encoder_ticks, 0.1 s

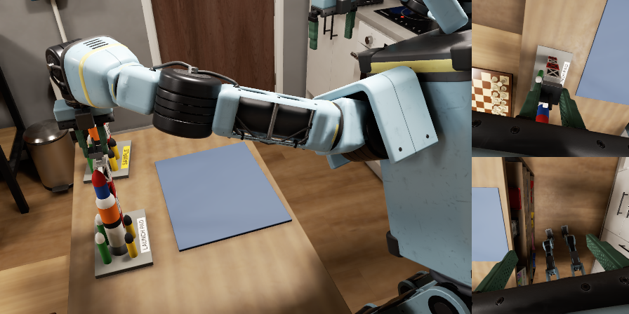R joints 122 8 -67 87 101 -115 84, 432 2 344, 0 0 -100, 0 -100 0, 110. L joints -14 116 24 62 113 -88 -31, 446 660 248, -1 2 -100, -28 -96 -2, 29. Torso joints 454. Base. Camera -395 772 768, 71 -39 -58, -52 -85 -6
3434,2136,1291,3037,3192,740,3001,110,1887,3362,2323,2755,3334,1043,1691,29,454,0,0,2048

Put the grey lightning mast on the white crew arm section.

3434,2136,1291,3037,3192,740,3001,110,1883,3354,2321,2769,3330,1056,1699,0,454,0,0,2048
